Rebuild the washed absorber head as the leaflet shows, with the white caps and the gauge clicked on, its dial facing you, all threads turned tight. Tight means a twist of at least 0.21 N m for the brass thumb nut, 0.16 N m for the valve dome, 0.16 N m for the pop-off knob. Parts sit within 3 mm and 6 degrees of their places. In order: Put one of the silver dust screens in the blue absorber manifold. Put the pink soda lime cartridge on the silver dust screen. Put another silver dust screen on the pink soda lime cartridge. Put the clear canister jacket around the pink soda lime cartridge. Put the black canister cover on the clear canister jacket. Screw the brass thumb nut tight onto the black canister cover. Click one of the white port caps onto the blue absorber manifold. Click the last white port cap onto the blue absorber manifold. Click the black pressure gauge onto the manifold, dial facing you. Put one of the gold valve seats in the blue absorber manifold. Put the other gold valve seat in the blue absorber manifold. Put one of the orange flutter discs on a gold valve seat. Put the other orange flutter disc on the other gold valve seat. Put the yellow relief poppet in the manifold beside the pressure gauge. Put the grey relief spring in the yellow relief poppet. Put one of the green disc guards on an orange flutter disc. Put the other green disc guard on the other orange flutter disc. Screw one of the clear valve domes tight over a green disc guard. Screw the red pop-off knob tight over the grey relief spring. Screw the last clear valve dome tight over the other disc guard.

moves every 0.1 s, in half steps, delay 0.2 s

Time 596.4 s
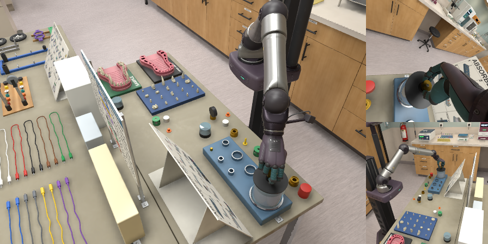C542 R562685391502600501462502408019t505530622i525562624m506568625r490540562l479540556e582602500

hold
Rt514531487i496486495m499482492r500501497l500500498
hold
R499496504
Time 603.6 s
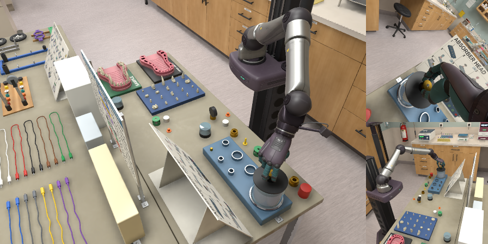C542 R562685391501600499438500421021t512529624i525562625m504568626r490543556l478542551e593607499

Rt500495500i499504500m499505500
Rt501483500i499516500m501515500r500498504l500499501
R499494504t502481500i500522499m502514499r500499504l501498505
R501476503t502488500i499516500m503509499r500498507l500499504
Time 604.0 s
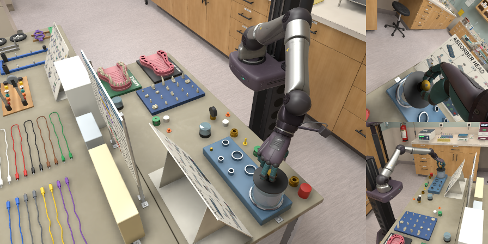C542 R560684392500600500437500423046t513516624i524575625m503579626r490541558l478541552e593607499

R496458509500504500500i499505500l500499503
R473458537500512500500i500498500r500499505l500500502
R448472568500524500500i500498500r500500502
R427498594500532500500r500500502l501500502
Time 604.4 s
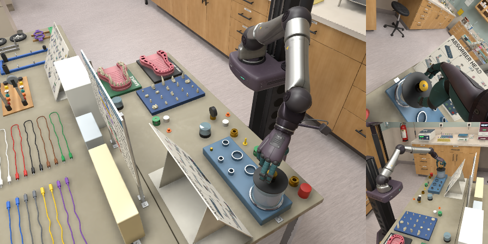C542 R560680393500600500435500424061t514509624i524585625m506584625r490540564l478539556e592604500

R415514606500538500500
R411526611500542500500l500500502
R409530612500544500500
R409530612500546500500
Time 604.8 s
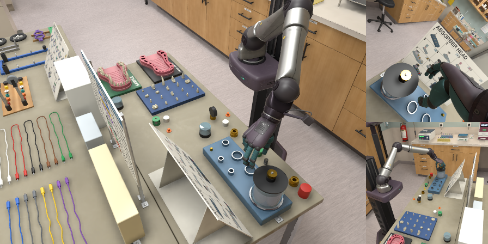C542 R547681408501600500422500438061t514509624i524584625m506584625r490540566l479539558e594598506

R410530615502546501500
R410530613502548501500e515502506
R410530613502548501500e513506499
R410532613500548500500
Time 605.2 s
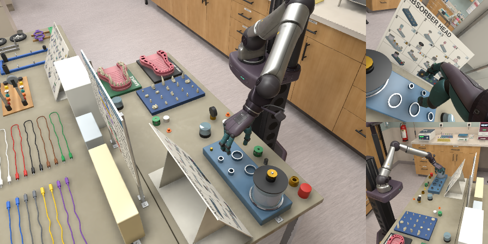C542 R531687428501600500407501463061t514509624i524584625m506584625r490540566l478540559e596595509

R409532612500548500500
R408532614500550500500
R409530612502550501500
R410530613501550503500
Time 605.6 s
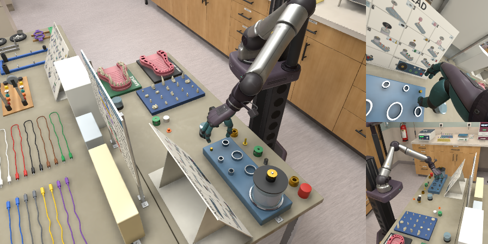C542 R518691444501600500401501486061t514509624i524584625m506584625r490540566l478540559e596596508

R410530613501550503500
R410532613500550500500
R409532612500550500500
R409532612500548500500
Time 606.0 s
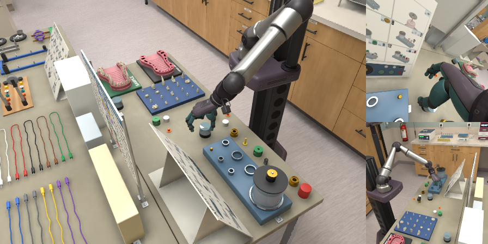C542 R503696462500600500401500514061t514509624i524584625m506584625r490540566l478540559e593599505

R410530613502548501500
R410530613500546500500
R410530613500546500500
R410532613500544500500
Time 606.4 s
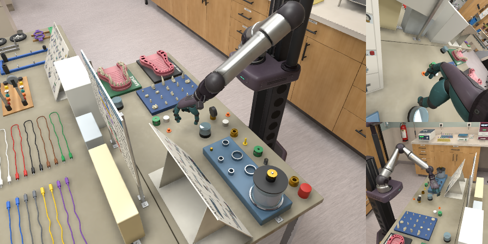C542 R488702480500600500408500540061t514509624i524584625m506584625r490540566l478540559e584603500

R411534611500542500500
R415538606500540500500
R423544597499536502500
R444550572501528503500
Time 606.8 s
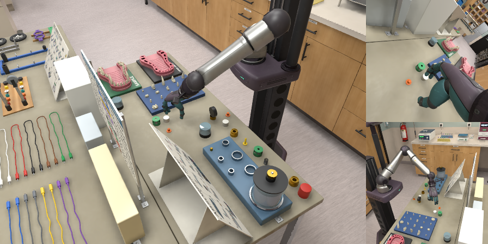C542 R472708499501600500422501563061t514509624i524584625m506584625r490540566l478540559e570608496

R467550547502518501500
R485536522500510500500t501501500
hold
R499506504
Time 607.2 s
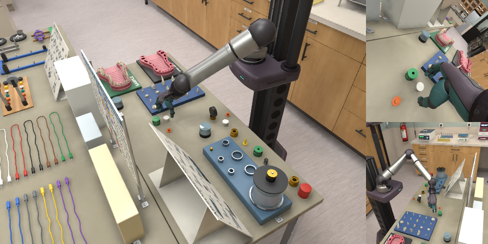C542 R466716506500600500429500570061t514509624i524584625m506584625r490540566l478540559e561614493

R501500503
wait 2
R501510503t500506500i500495500m501495500
R501522503502500501500
R501534503t500506500i500495500m500495500
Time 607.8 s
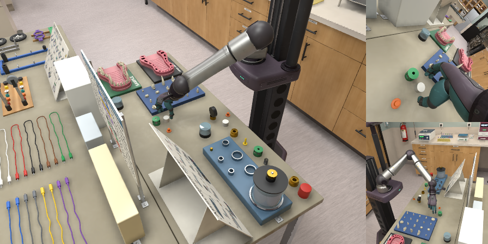C542 R466716507500600500430500571060t515510624i524584625m506584625r490540566l478540559e560615492

R501536503t500504500i500495500m500495500
R501528503t500503500i500495500m500495500
R501518503t500503500i500495500m500495500
Rt500503500i500496500m500495500
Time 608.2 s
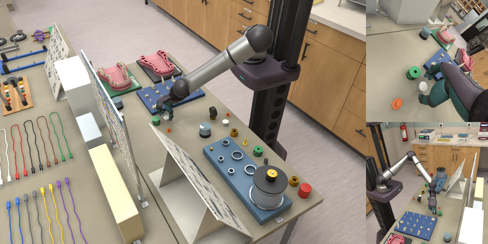C542 R466722507500600501430500571046t515517624i524577625m506577625r490540566l478540559e559619491

Rt500503500i500496500m500495500
Rt500504500i500496500m500495500
Ri500496500m500495500
Rt500503500i500496500m500495500
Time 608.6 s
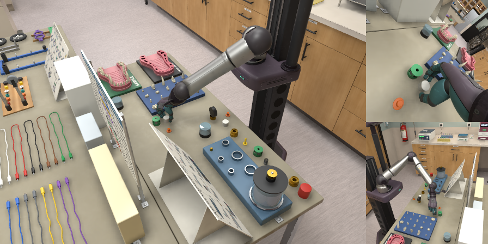C542 R466723507500600501430500571036t515520624i524571625m506571625r490540566l478540559e559619490

Rt500503500i500496500m500495500
Rt500503500i500496500m500495500
Rt500503500i500496500m500495500
R501494503t500499500i500496500m500500499
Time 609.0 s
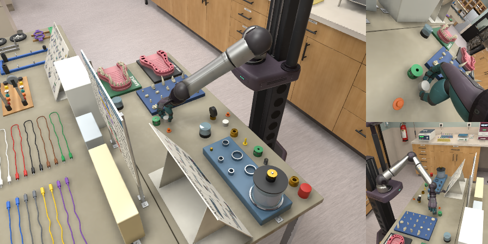C542 R466723507500600501430500571026t515524624i524566625m506564626r490540566l478540559e559619490

R501488503i500496500m500501499
R501482503t500505499i500499500m500497499
R501476503t501513498i499498499m500493499r500500497l501500498
R502474501t501512498m500494499
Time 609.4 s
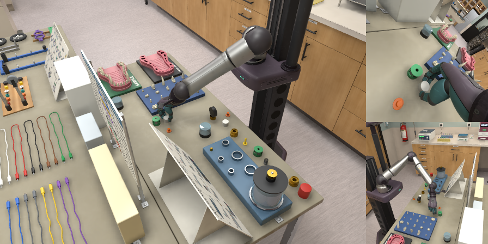C542 R466722507500600501430500571025t515523624i524563626m506563625r490540566l478540559e559619491

R502472501t501511498i499495498m499494498r500500497l501501497
R502480501t500511497m499493497r500500497
Rt500512497r500500497l500500498
Rr500500497l500500498
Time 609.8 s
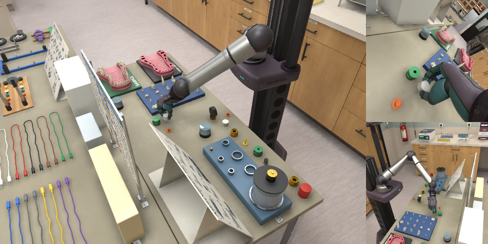C542 R466718507500600500430500571023t516525624i523564625m506562626r490540563l479540556e560616492

Rr500500497l500500498
hold
Rr500501498l500501498
hold
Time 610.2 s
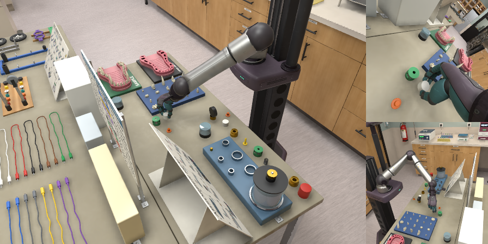C542 R466718507500600501430500571023t515525624i523564625m506562625r490540559l479540553e560616492

hold
R499498502r500501499l500501499
hold
hold
Rm500493497r499501499
R502500501
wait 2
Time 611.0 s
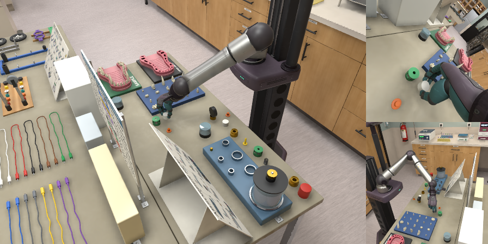C542 R466718507500600501430500571022t515525624i523563625m506562625r490542556l478542551e560616492

R506478496500496500500t500513497r500501499
R514456486500490500500i499495499
R533440459499482502500m500492497
R555442431497474501500t500514497i499494499
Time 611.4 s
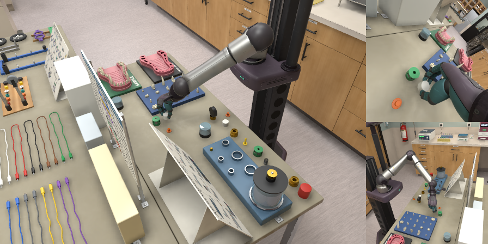C542 R466717506500600501429500570022t515525624i523563625m506562625r490543556l478542551e562614492

R574456404498468499500i499494498
R584472391500464500500
R588484386500462500500t501515496
R591488383500460500500
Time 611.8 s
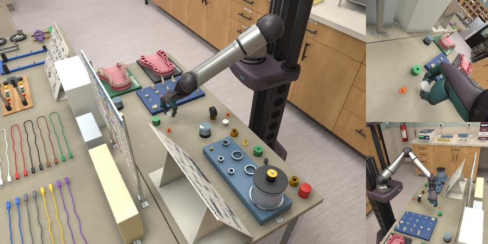C542 R476708492500600500418500557022t515525624i523563625m506562625r490543556l478542551e573608495

R591490383500458500500m500491496
R592492381500458500500t501516496i499493498
R591492383500458500500m499491496
R592492381498458499500
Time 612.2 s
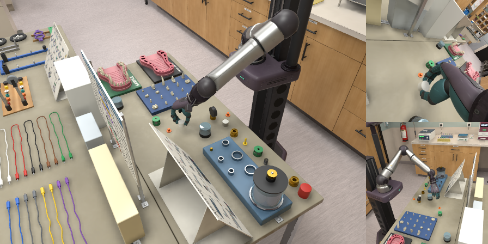C542 R491706473499600500407499537022t515525624i523563625m507562625r490543556l478542551e585607497

R593490384498458499500
R594490382498458499500
R591490383498458499500
R591490383500458500500
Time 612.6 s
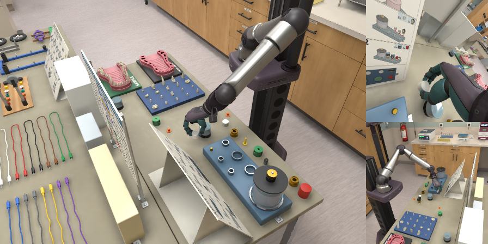C542 R503705456500600500402500518022t515525624i523563625m506561625r490543556l478542551e593607499

R591492383500460500500
R591492383500462500500
R588496386498464499500
R582502395498468499500
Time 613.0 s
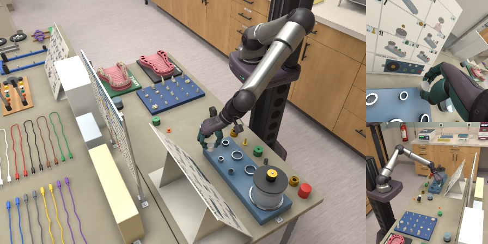C542 R520704434500600500400500492022t515525624i523563625m506561625r490543556l478542551e597608499

R564516420498474499500
R545526447498482499500
R524524473
hold
